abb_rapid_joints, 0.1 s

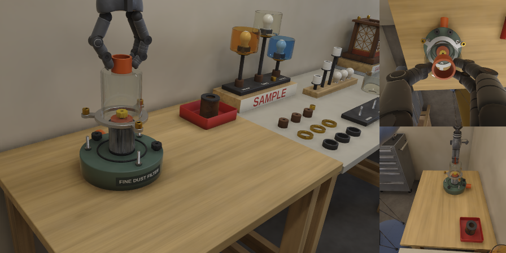R joints 123 10 -126 76 -70 39 -88, 895 -31 1095, -1 0 -100, -48 -88 1, 42, tips 0 -32 176, 15 33 178, -15 31 178. Torso joints 635. Camera 387 713 1345, 35 -83 -43, -91 -41 7
MoveAbsJ [123.5,9.8,-126.1,76.2,-69.8,39.1,-88.4], vmax, fine, tool0;
g_MoveTo 41.7;
Set_thumb [0.0,-32.5,176.1];
Set_index [15.2,32.6,178.0];
Set_middle [-15.2,30.7,177.8];
Set_torso [635.0];

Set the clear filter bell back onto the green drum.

MoveAbsJ [121.1,10.7,-124.9,77.8,-69.0,35.5,-86.9], vmax, fine, tool0;
g_MoveTo 26.7;
Set_thumb [0.0,-8.8,168.2];
Set_index [15.2,12.8,172.6];
Set_middle [-15.2,13.0,172.7];
Set_torso [636.1];
